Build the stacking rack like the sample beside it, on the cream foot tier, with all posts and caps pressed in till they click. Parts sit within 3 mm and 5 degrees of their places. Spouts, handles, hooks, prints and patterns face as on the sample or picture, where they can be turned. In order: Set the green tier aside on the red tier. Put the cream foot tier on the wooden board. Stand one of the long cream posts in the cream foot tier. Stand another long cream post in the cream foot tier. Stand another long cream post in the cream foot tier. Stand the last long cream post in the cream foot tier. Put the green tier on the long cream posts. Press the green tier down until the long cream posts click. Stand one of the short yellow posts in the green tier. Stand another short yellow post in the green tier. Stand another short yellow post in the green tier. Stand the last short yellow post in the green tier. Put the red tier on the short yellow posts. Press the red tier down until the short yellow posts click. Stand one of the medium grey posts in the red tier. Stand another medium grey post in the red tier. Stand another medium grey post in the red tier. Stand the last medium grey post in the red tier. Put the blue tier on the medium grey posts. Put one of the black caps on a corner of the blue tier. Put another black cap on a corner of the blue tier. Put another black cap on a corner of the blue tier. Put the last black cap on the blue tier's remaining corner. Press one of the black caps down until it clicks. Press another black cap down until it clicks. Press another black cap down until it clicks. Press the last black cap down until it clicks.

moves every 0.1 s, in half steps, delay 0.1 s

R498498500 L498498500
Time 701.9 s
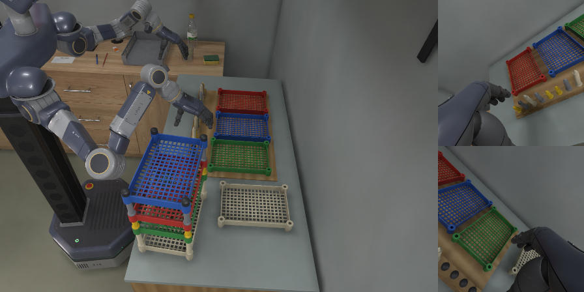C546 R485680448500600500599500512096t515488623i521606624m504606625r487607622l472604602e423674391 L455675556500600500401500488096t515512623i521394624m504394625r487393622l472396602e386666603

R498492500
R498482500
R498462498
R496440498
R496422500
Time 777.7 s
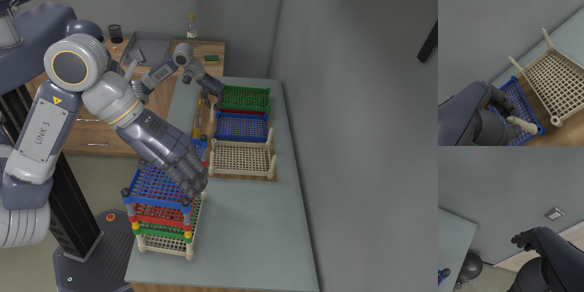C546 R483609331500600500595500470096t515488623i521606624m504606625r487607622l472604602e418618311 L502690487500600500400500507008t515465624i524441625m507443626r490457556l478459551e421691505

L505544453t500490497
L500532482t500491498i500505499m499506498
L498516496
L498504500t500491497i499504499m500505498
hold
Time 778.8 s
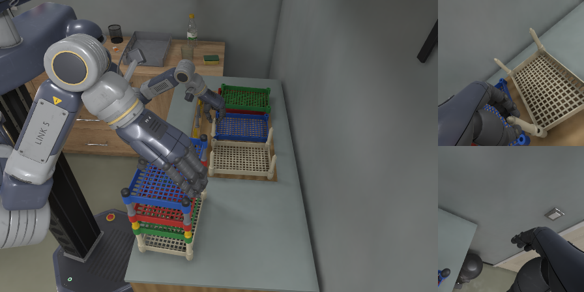C546 R483609331500600500595500470096t515488623i521606624m504606625r487607622l472604602e418618311 L504700476500600500400500506008t515465625i524441626m507443626r490457556l478459551e419695498

hold
L500512500500500496500
L500524502501500492500
L498528502
L498526502500498496500
L498524500
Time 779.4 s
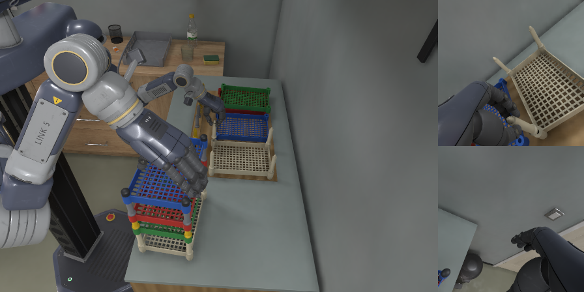C546 R483609331500600500595500470096t515488623i521606624m504606625r487607622l472604602e418618311 L504704476503600501400503506008t515465625i524441626m507443626r490457556l478459551e415698494

L498520500
L498510500
hold
hold
Lm499505498r500500501
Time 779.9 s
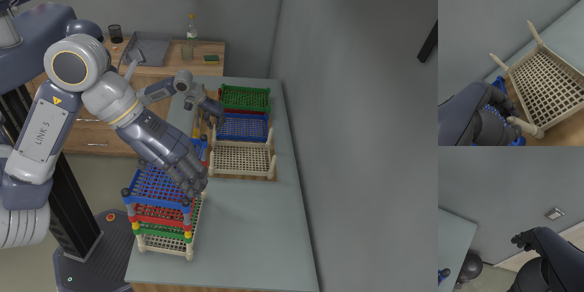C546 R483609331500600500595500470096t515488623i521606624m504606625r487607622l472604602e418618311 L504709476504600501400504505008t515465625i524442626m507443626r490457556l478459551e412700491

Lt500496500i500496501m499502499
Lt499511502i500484503m500491502r500505511l502503504
Lt499530502i500470503m500469503r499499541l503506525
Lt499537500i499461498m499456500r497462563l500488549
Lt501535496i497475496m498466498r497439552l494449550
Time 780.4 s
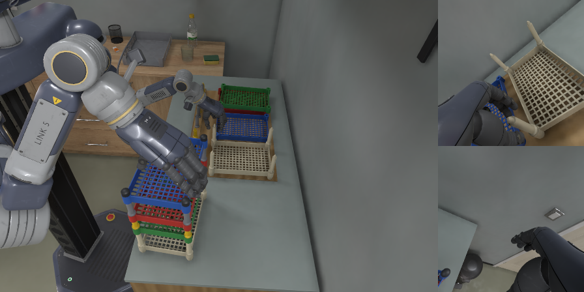C546 R483609331500600500595500470096t515488623i521606624m504606625r487607622l472604602e418618311 L504709476504600501400504505049t514484627i524418629m506423629r489463585l481466567e412700491

Lt501521496i497485496r499443523l492436526
Lt501511497i498492498m499492498r500471502l494450500
Li500495499r500486498l498482495
Lr500492498l500494497
hold
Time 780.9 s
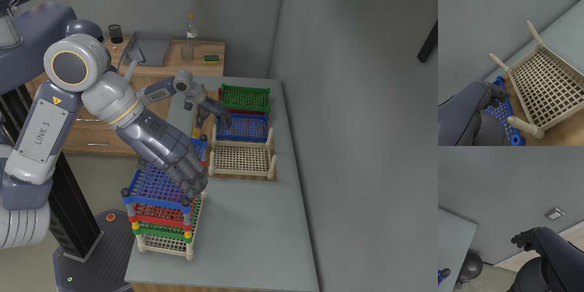C546 R483609331500600500595500470096t515488623i521606624m504606625r487607622l472604602e418618311 L504709476504600501400504505096t515512623i521395624m504395626r488397623l472400604e412700491

Lm500499500
Lt500496501i500504501m500501500r500501500l500507504
L498490500t500485502i500512501m500510500r500510500l500525506
L498476500t500483502i500514501m500512500r500512500l500520506
L498456502t500486501i500511500m500511500r500512500l500502501
L498436504t500490500i500510500m500511500r500512500l500500499e541474542
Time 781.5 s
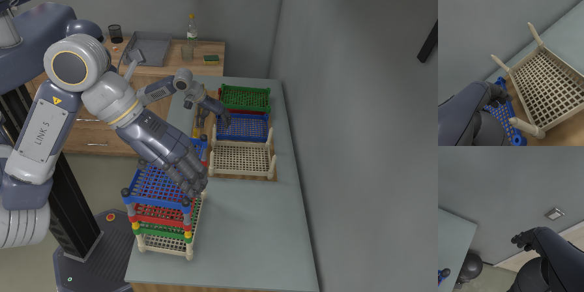C546 R483609331500600500595500470096t515488623i521606624m504606625r487607622l472604602e418618311 L504707476504600501400504505086t515503625i521404626m504400626r488400622l473415609e413699492

L501440526t500490500i500511500m500512500r500512500l500509499
L504458554t500490500i500511500m500512500r500512500l500510500
L506480576501506494500t500491500i500511500m500512500r500512500l500510500
L505498586505514485500t500491500i500512500m500512500r500512500l500505500
L506510594504514483500t500491500i500506500m500512500r500511500l500504500
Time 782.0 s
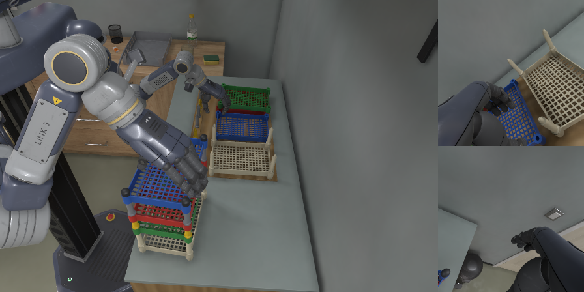C546 R483609331500600500595500470096t515488623i521606624m504606625r487607622l472604602e418618311 L505694486506600501400506507048t515484625i521423626m504420626r488421622l472426609e418694501

L508516600503512486500t500497500i500506500m500506500r500505500l500502500
L509520602503512488500t500495500m500504500r500504500e476494519
L509520604505512487500t500495499i500505499m500501499
L509520604505510487500t500497499i500501499m500502499r500501500
L509520604503510488500m500501500
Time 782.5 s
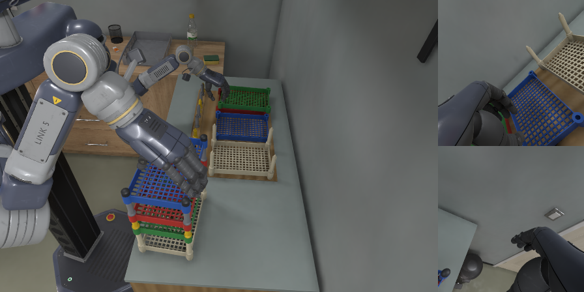C546 R483609331500600500595500470096t515488623i521606624m504606625r487607622l472604602e418618311 L508699514519598503404518520028t515475625i521433626m504432625r488432622l472430609e410694505

L507520602503510488500i500499500
L507520602505512485500
L508522596505514485500
L507524588504514483500
L504532578505510487500e515472529
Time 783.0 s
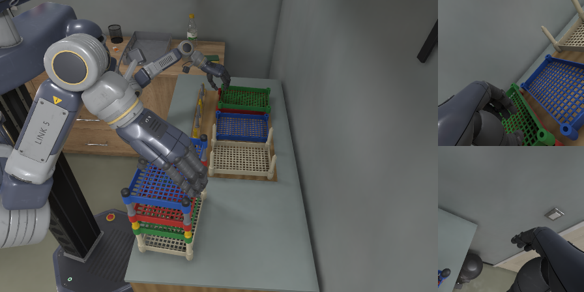C546 R483609331500600500595500470096t515488623i521606624m504606625r487607622l472604602e418618311 L511705542532595502409529531026t515474624i521433625m504433625r488432622l472430609e412688512

L505542570503504494500e519472528
L503540548
L500532522
L499520506
hold
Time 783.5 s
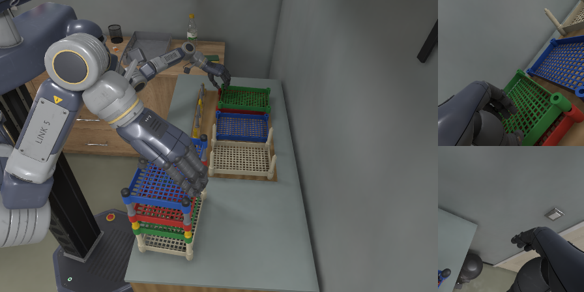C546 R484609331500600500595500470096t515488623i521606624m504606625r487607622l472604602e418618311 L513715558537593502413534536026t515474624i521433625m504433625r488432622l472430609e416682518

hold
hold
hold
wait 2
L498496496
hold
